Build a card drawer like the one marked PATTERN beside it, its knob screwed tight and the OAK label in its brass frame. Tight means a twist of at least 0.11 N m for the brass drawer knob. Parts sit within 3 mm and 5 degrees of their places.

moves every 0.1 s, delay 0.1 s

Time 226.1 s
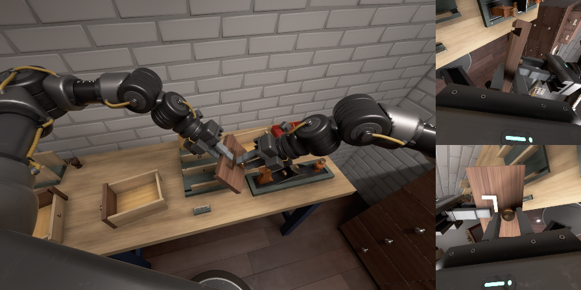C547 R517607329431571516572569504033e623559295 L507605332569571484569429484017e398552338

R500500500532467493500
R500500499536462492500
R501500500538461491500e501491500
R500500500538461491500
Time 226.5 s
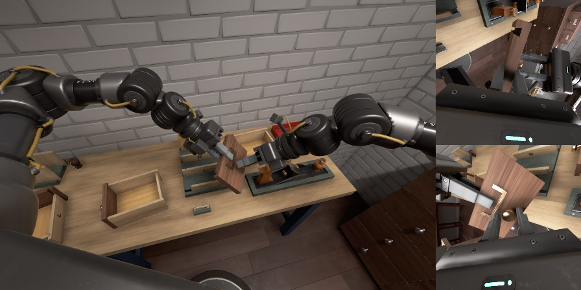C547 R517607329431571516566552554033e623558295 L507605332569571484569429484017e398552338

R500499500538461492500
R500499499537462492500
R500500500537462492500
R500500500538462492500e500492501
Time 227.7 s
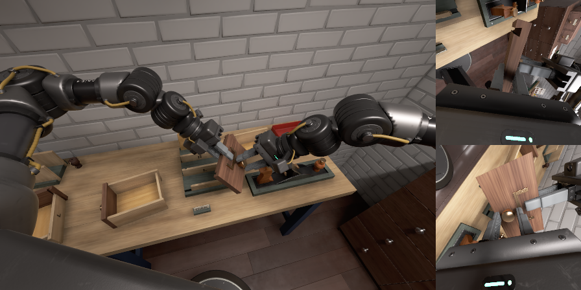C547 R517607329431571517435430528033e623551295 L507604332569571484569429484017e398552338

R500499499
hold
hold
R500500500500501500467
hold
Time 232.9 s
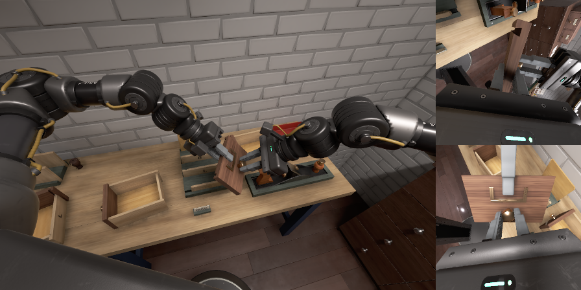C547 R518609329431571516506484598024e623557295 L507606332569571483569429484017e398553338

R500500500493508501500
R500500500480521504500
R500500500469531507500
R500500500465535508500
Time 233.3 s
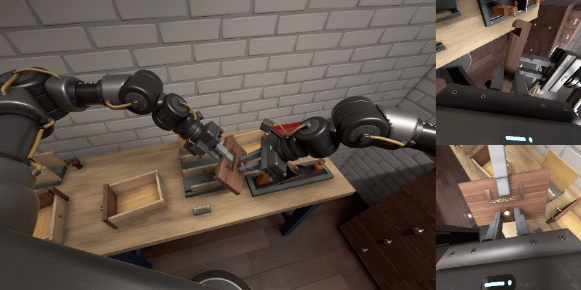C547 R518609329432571516524501597025e623557295 L507606332569571483569429484017e398553338

R500499500465536508500
R500499500465536508500e501503499
R500500499465536508500
R500500499465536508500
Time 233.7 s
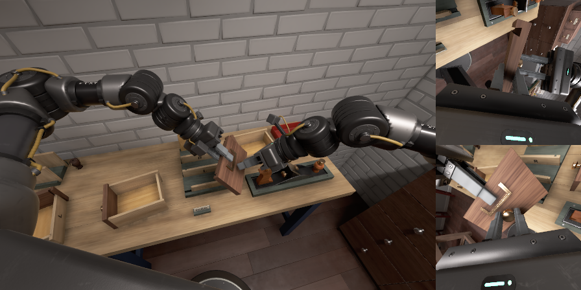C547 R518609329431571516562546564025e623560295 L507606332569571483569429484017e398553338

R500500500472529506500
R500500500485516503500
R500500500
hold
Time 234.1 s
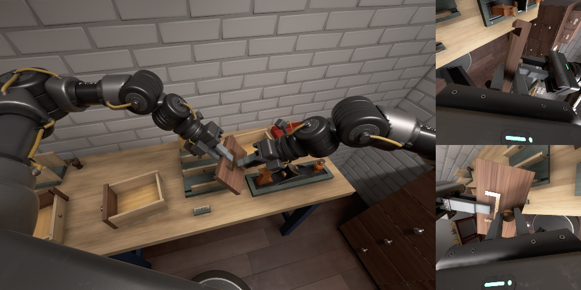C547 R518609329431571516572565524024e622561295 L507606332569571483569429484017e398553338

hold
R500500499499500500521
hold
hold
hold
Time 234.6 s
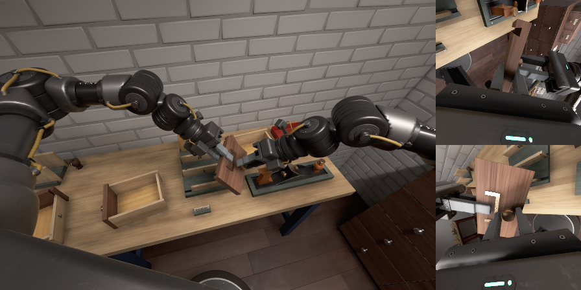C547 R518609329431571515572565524031e622561295 L507606332569571483569429484017e398553338

hold
hold
R505494499
R515484497
R530477493
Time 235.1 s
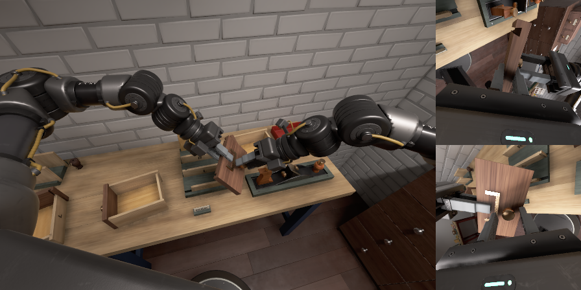C547 R519608329431571515572565523045e623561295 L507606332569571484569429484017e398553338

R544478488
R554485483e541487457 L501501499497496502500
R559496481e541494451 L503505501493489507500
R560503481e538499447 L505510502488482512500
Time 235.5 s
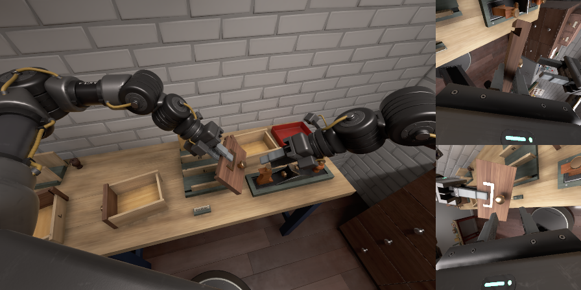C547 R537600324432571516573565524045e635555283 L508606332568572484571430489017e398553338

R560506481e534499445 L506513503484475515500
R560507481 L505517503482471517500
R560505482 L505515504482468518500
R560506481 L504515503483467518500
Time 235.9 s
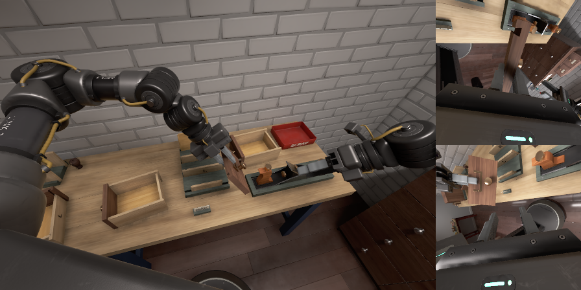C547 R558602317431571516572565524045e649554261 L509612333558581489581446523017e408550342

R560507481500500500500 L504515503484466518500
R560506481 L505515503486465517500
R559506481 L506515503488464517500
R554505483 L505516503491463517500e545492503
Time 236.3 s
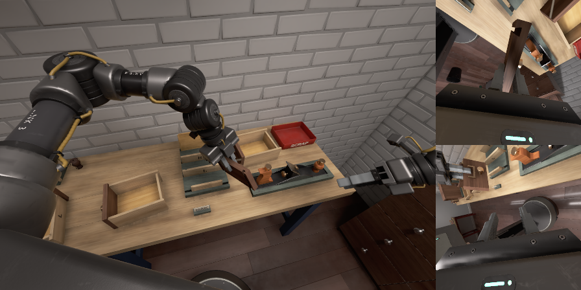C547 R585605308431571516572565524045e656554240 L511619335538592493565479573017e423547345

R544505486 L505515503493463516500e544489501
R530503490 L504514503494462515500e544485498
R514501496 L504514503496462514500e546482495
R503500499 L504518504497463514500e545488494
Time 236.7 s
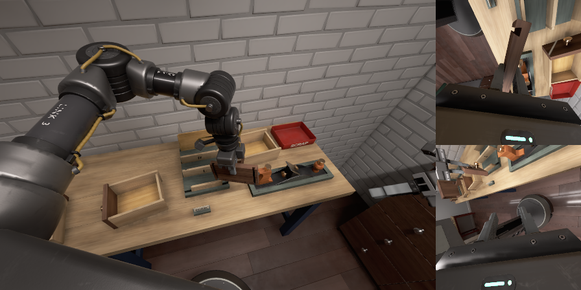C547 R601606303431571516572565524045e657553229 L513625336517598498521498598017e441543346

L503524503498467513500e545494492
L502532502499474510500e535507494
L501536501500486505500e521519497
L500539500e509527500
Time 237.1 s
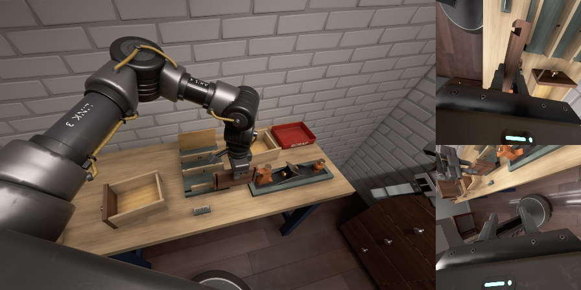C547 R601606303431571516572565524045e657553228 L515635337502600500482500598017e458541343

L499540500e504532501
L499537500e503533500
L500530499
L500520499
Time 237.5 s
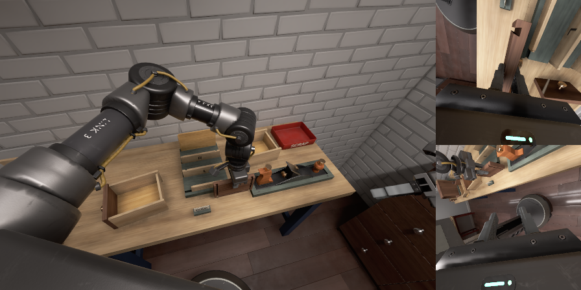C547 R602606303431571516572565524045e657553228 L515652337501600500478500598017e461553342

hold
hold
L499499500
hold
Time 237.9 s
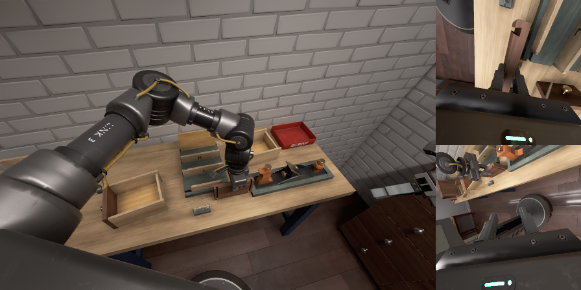C547 R601606303431571516572565524045e657553229 L515656337501600500478500598017e461558342

hold
hold
L500505500500499501500
L499511501
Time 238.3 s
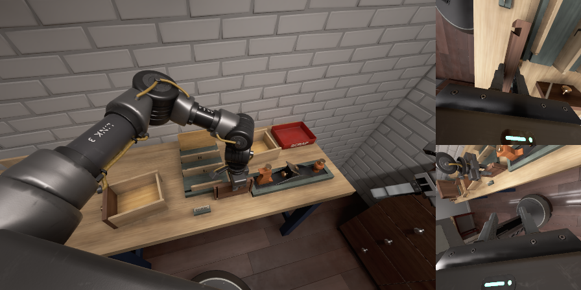C547 R601606303431571516572565524045e657553228 L515656337501600500478500598017e461558342

L498514500
L499511501
L499506500
hold
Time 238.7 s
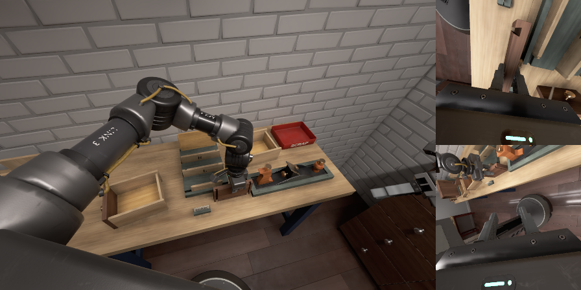C547 R601606303431571516572565524045e657553228 L515661337500600500477500597017e462562342

L500499499
hold
hold
L500500500500500500518
hold
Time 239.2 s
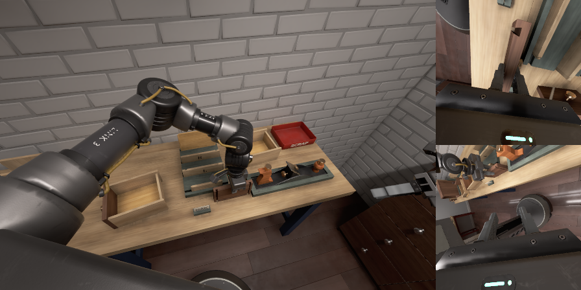C547 R601606303431571516572565524045e657553228 L515662337500600500477500597017e462562342

hold
hold
hold
hold
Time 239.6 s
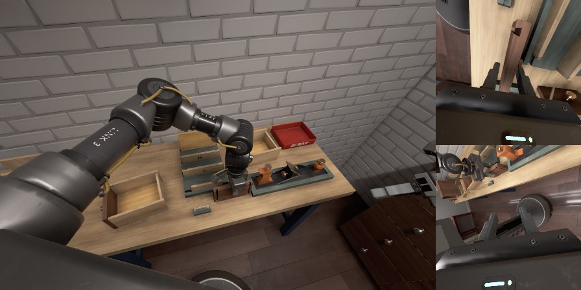C547 R601606303431571516572565524045e657553229 L515662337500600500477500597035e462562342

L499494500
L499483500
L495474505
L486470513
L473474523
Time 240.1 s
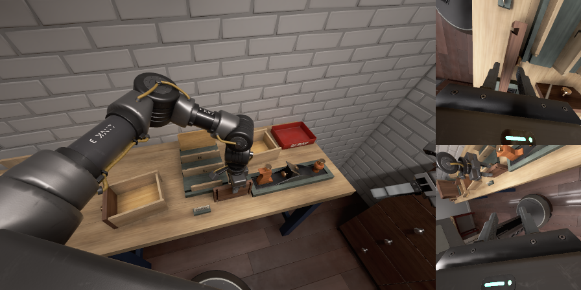C547 R601606303431571516572565524045e657553228 L514656338500600500477500597035e461558342

L461483533e463480508
L455493538
L452496541
L453499540
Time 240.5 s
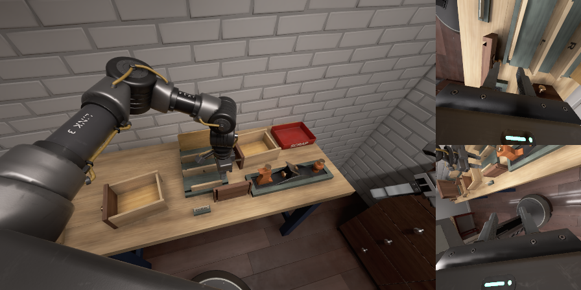C547 R601607303431571516572565524045e657553229 L501649350500600500477500597035e447551345

L454499541
L454501541
L454502540e474496499
L457506537
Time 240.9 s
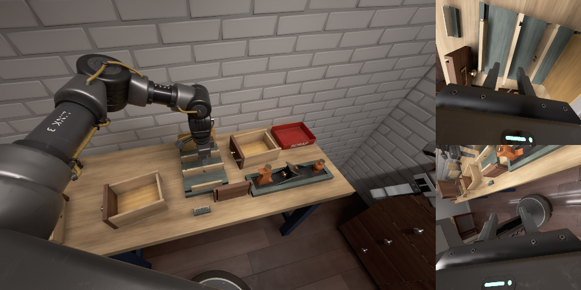C547 R601607303431571516572565524045e657553228 L484649364500600500478500597035e433550346

L461511534
L471517525
L485521513
L497517504
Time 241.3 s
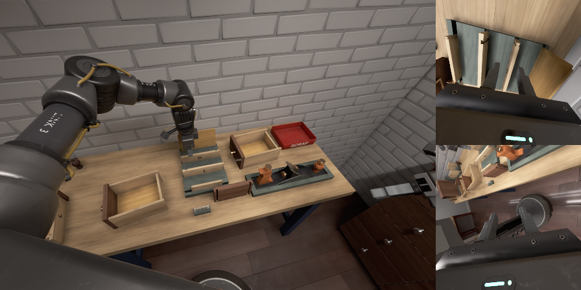C547 R602606303431571516572565524045e657553228 L467653380500600500477500597035e427552346

L500509500
hold
hold
hold
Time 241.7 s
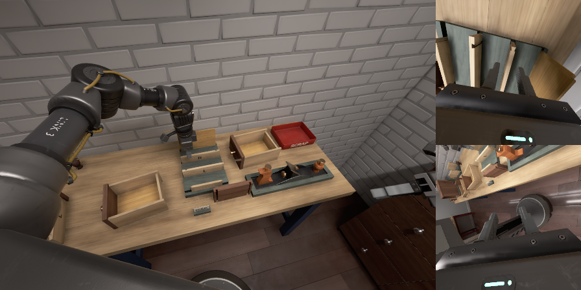C547 R601607303431571516572565524045e657553228 L466657381500600500477500597035e427555346

L499509500
L499518501
L499524500
L500523501
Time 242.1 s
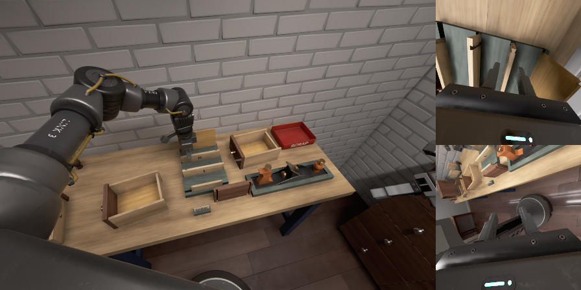C547 R601606303431571516572565524045e657553229 L465661381500600500477500597035e428558346

L499523500
L499521500
L500513499
L501505499
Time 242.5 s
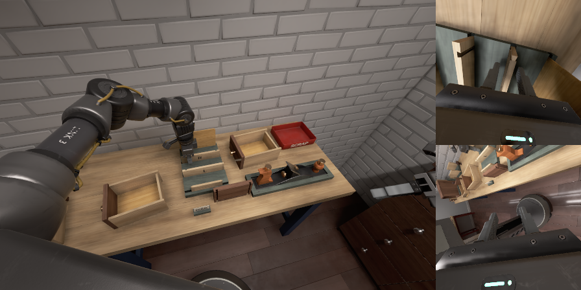C547 R601607303431571516572565524045e657553228 L465670382500600500477500597035e430565345

hold
hold
L500499500500500500464
hold
hold
